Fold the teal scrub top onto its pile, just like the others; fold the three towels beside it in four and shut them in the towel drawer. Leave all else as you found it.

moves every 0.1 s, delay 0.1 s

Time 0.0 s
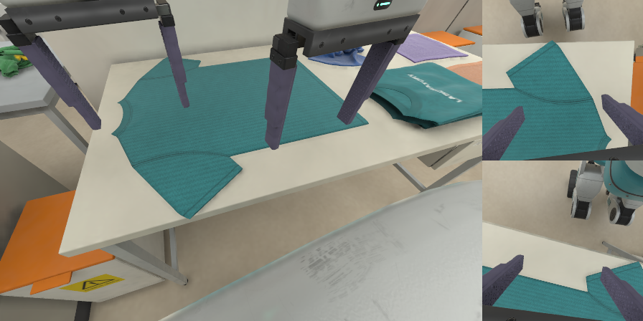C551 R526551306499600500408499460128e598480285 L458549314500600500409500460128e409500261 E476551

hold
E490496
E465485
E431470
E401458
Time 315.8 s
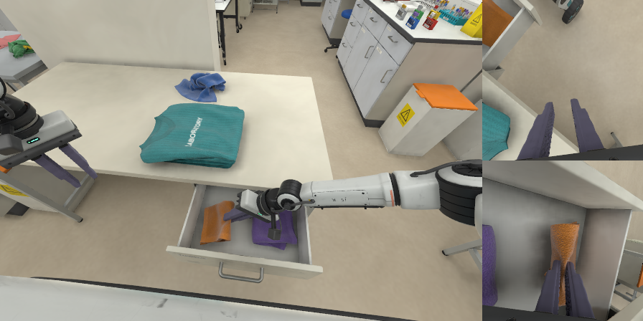C551 R488659311436577507424436509009e590565284 L398604316500600500427500432028e362533250 E506552

R514512499500500498500
R514512499500500498500
R513511499500500498500
R512510499500500497500
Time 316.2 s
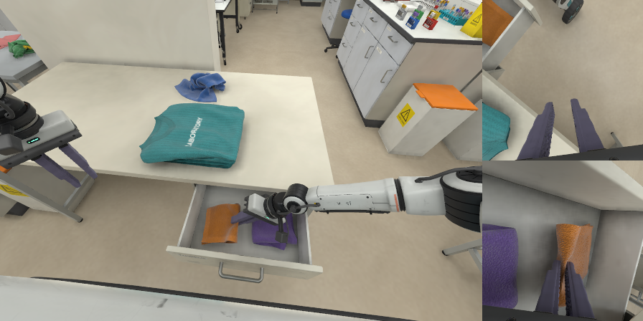C551 R493663310439579507422438509009e591566283 L398604316500600500427500432028e362533250 E506552

R510509499
R508507500499500498500
R504504500
hold
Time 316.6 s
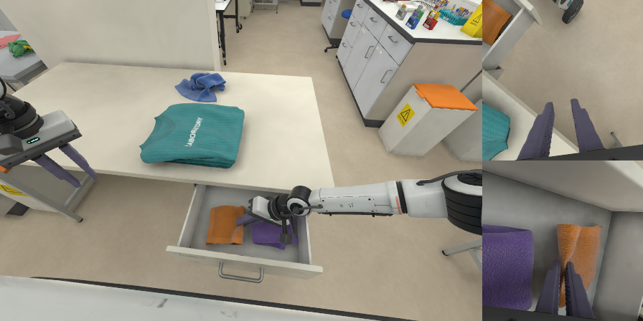C551 R497667310441581507420441510009e592567282 L398604316500600500427500432028e362533250 E506552

R500500500
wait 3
R501501500
R502502500
R503504500
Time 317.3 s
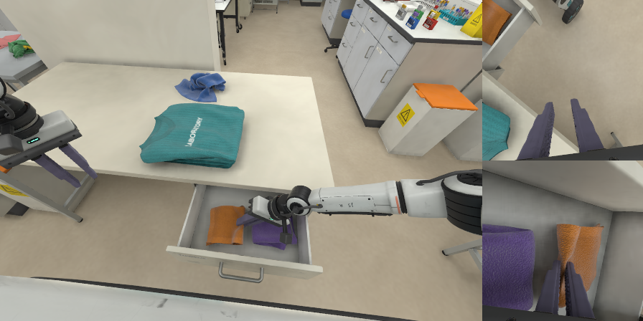C551 R497667310441581507420441510009e592567282 L398604316500600500427500432028e362533250 E506552

R503504500
hold
hold
hold
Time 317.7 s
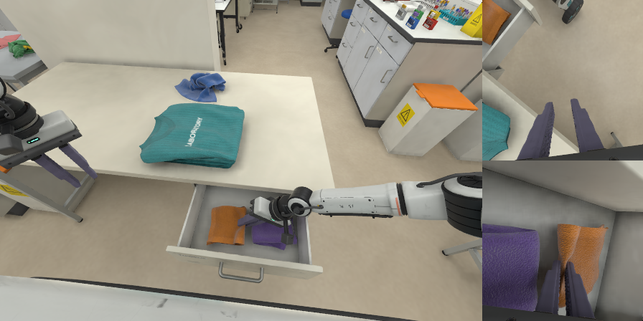C551 R498668310441581507420441510009e592567282 L398604316500600500427500432028e362533250 E506552

hold
hold
R500500499500500500519
hold
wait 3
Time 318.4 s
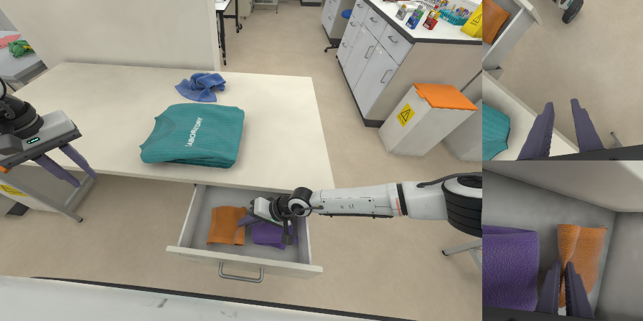C551 R498668310441581507420441510020e592567282 L398604316500600500427500432028e362533250 E506552

hold
hold
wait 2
R501500500500500499500
R502500500
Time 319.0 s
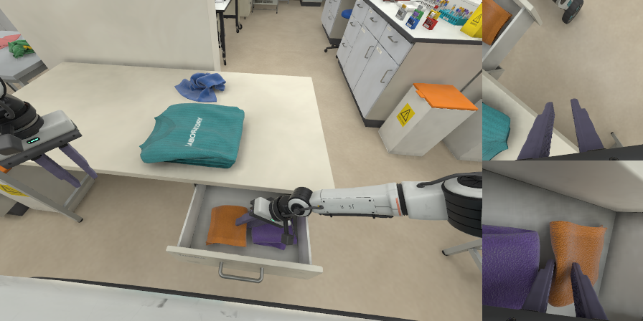C551 R499668310441581507420441510028e592567282 L398604316500600500427500432028e362533250 E506552

R504499500500500498500
R507498500500500497500
R508497500500500496500
R507497499499500496500
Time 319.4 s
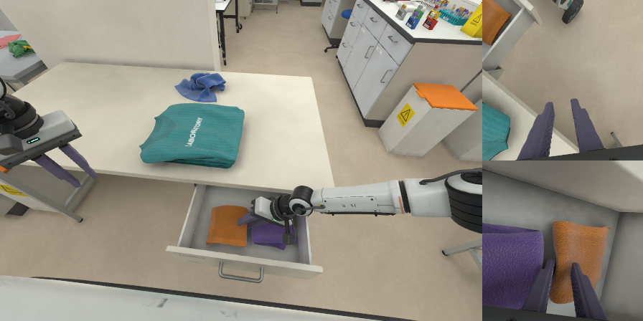C551 R501668310444583507418444510028e593566282 L398604316500600500427500432028e362533250 E506552

R506496498499500496500e499489505
R506494499500500495500
R504490499499500494500
R504487498499500493500
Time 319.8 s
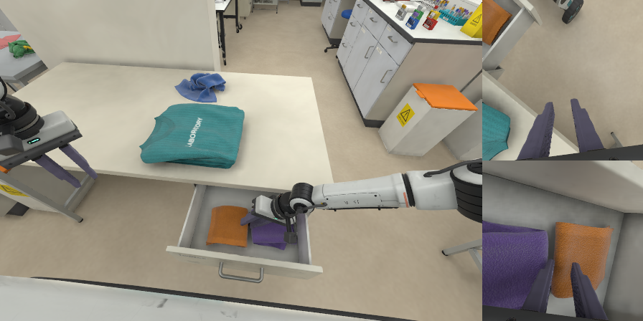C551 R503666309450587506414450510028e593562284 L398604316500600500427500432028e362533250 E506552

R504484498499499493500
R505483498499499493500
R504481498499500493500
R504481497499500492500
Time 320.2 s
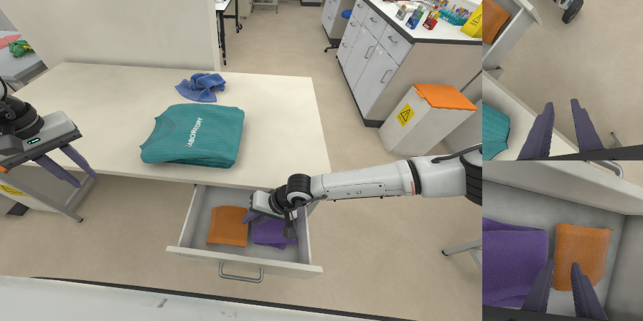C551 R506657308461592505409461511028e592553287 L398604316500600500427500432028e362533250 E506552

R505480497499500492500
R507478497499501493500
R508475496498503493500
R509473496498504492500
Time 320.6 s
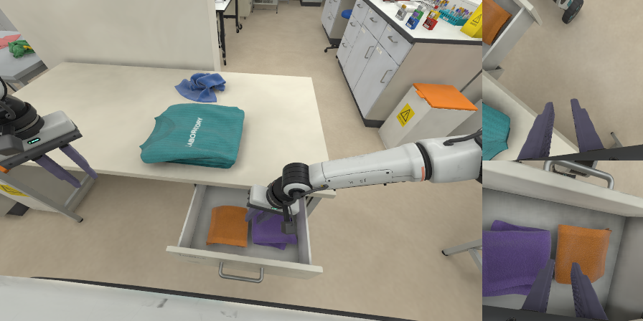C551 R509648307472596504405472513028e591545290 L398604316500600500427500432028e362533250 E506552

R510471495498505492500
R511469495498506491500
R512468495497507491500e496472502
R511468495497507492500e497473501
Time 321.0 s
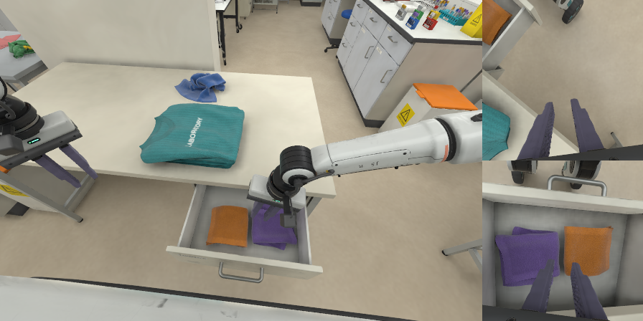C551 R513636305483599503404483521028e591537290 L398604316500600500427500432028e362533250 E506552

R510470495498507493500e496476500
R510472495498506493500
R509475496498506493500
R508478497498505494500
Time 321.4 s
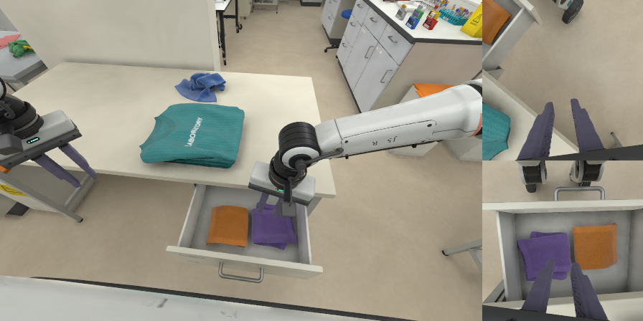C551 R517622303494600501405494531028e590526290 L398604316500600500427500432028e362533250 E506552

R506484497499504496500
R504490498499503498500
R502494499
hold
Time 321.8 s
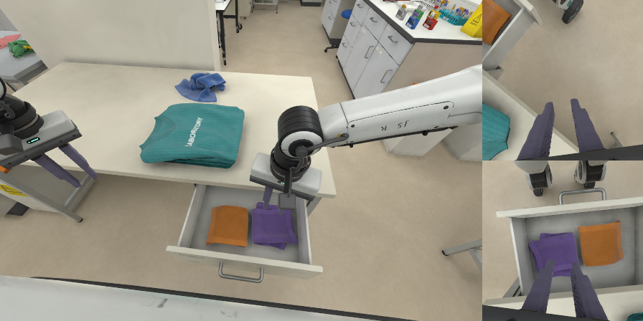C551 R520616302499600500407499537028e589521290 L398604316500600500427500432028e362533250 E506552

R500500500
hold
R500501500500500499479 L500500500500500500478
R501500500500501499500 L502500500500499500500
R502498501501502500500 L505500500500498500500
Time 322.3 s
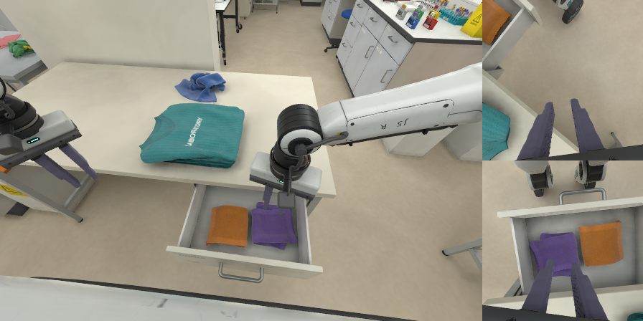C551 R520616302500600500407500537028e589521290 L398604316500600500427500431028e362533250 E506552

R504496501501505501500 L511499500501497500500
R506494501501508501500 L518498500502496500500
R508492501502510500500 L523497500502495499500
R510490502502512500500 L528497499502493499500
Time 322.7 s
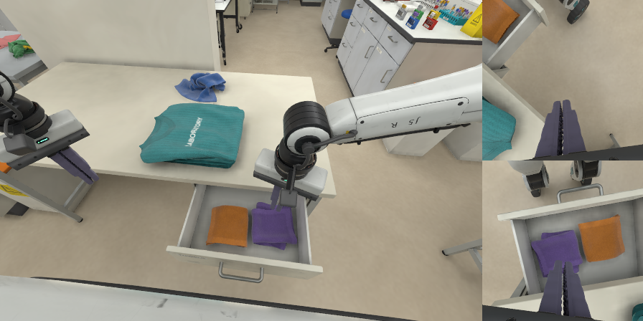C551 R522613302499600502412499547004e592519288 L405603316500600502432502427003e363533252 E506552

R512489502502514501500 L532497499502492499500e505492514
R513489502503515501500 L535497499502492499500e505490516
R513488502503516501500 L536496500503491499500e508490520
R513487502503517501500 L537497499503491498500
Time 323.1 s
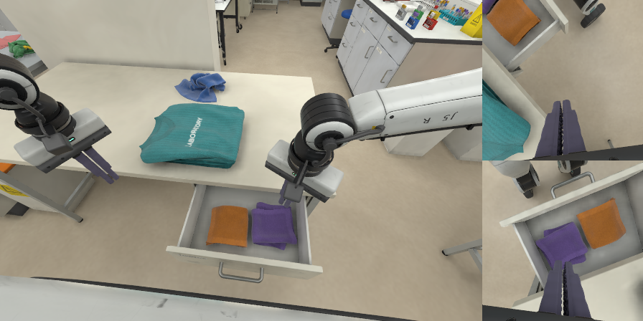C551 R527609303499600506423495563004e596516285 L418602316501600505440505420003e365530258 E506552

R513487503503517501500 L538497500503491498500
R513488502502517500500 L537496500503491498500
R512488502502516500500 L535496500502491499500
R511489502502514501500 L532497499502492499500
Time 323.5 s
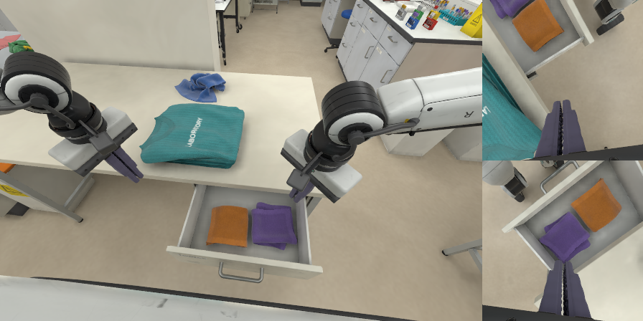C551 R533604304500600510442492581004e602513280 L434600315501599510452510413003e369526268 E506552

R510490502502512501500 L528497500502493498500e514489519
R509491501502511500500e505492492 L524498500502494498500e513491517
R507494501502508500500 L518498500502495499500
R504496501501505500500 L512499499
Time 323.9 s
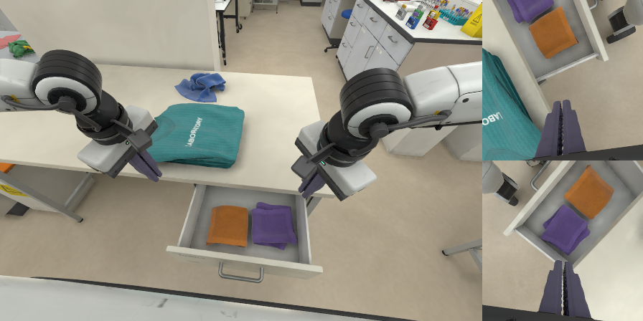C551 R537599305501599513457488590004e605510277 L446599315501599513461513409003e376522277 E506552

R502498501500503500500 L506499500500499500500
L502500500500499500500
R500500500
hold
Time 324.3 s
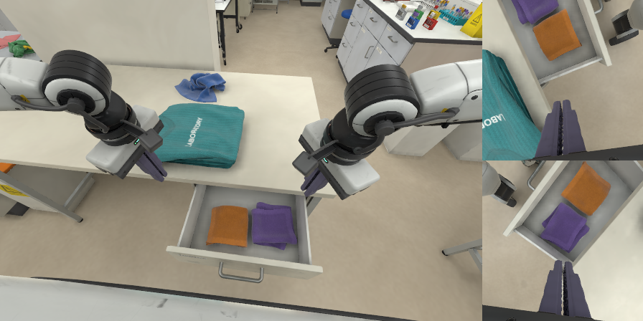C551 R538599305501599514460488591004e606510276 L448599315501599514463513408003e378521280 E506552

hold
B500500502
B499500507
B498500514
B498500522
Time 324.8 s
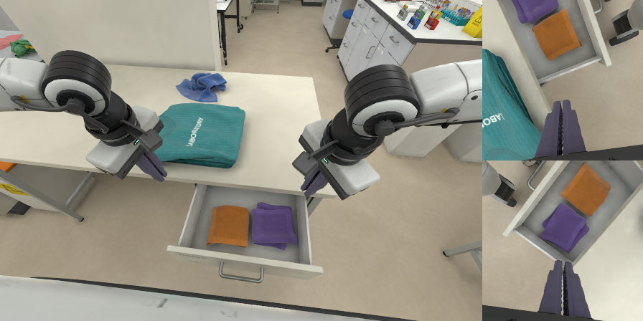C551 R538599305501599514460488591004e606510275 L448599315501599514463513408003e378521280 E506552

B497500529
L499500500 B496500536
R499500500 B495500543
B495500549
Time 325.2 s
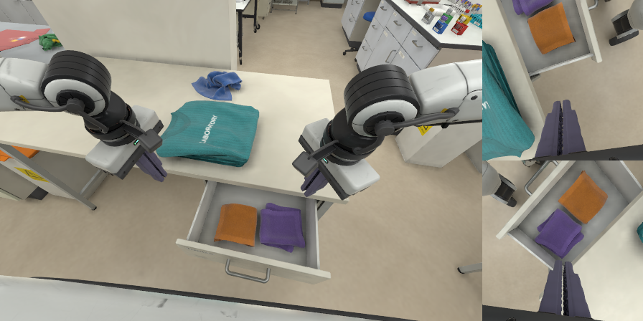C551 R538599305501599514460488591004e605510277 L448599315501599514463513408003e377521277 E506552

B494499554
B493499560
B493500565
B493500569
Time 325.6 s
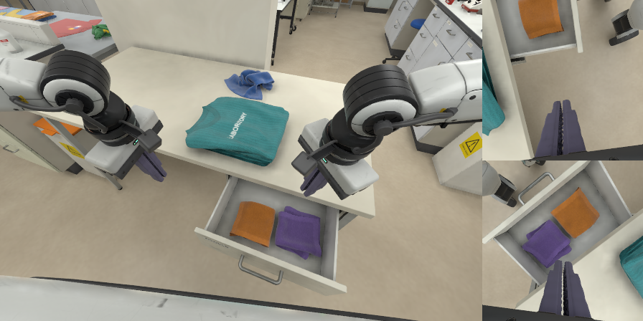C551 R537599305501599513460488591004e606510276 L448599315501599514463513408003e378521279 E506552

L499500500 B492499573
B491499576
B491500579
R499500500 B491500581
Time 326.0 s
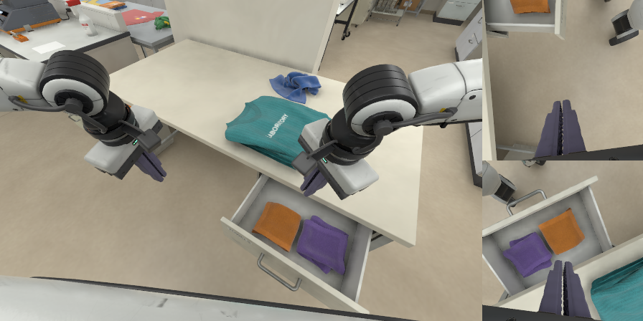C551 R538599305501599513460488591004e606510276 L448599315501599514463513408003e378521279 E506552

R499500501500499500500 B491499582
B491499583
B491499583
B491499582
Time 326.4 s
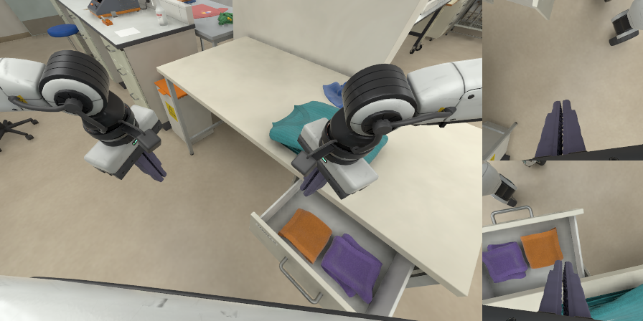C551 R537599305501599513460488591004e606510276 L448599315501599514463513408003e378521279 E506552

B491499581
B492499580
B492500577
B492500574
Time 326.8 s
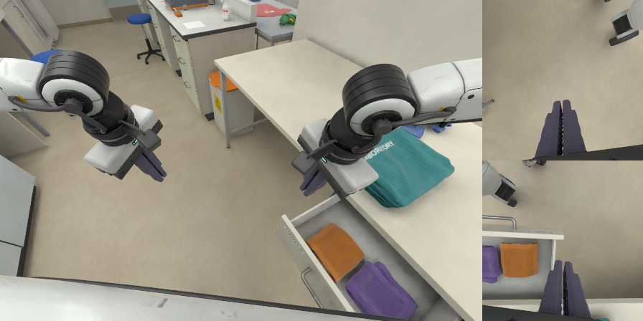C551 R537599305501599513460488591004e606510276 L448599315501599514463513408003e378521279 E506552

B492500570
B493499566
B493499561
R501500500 B494500556
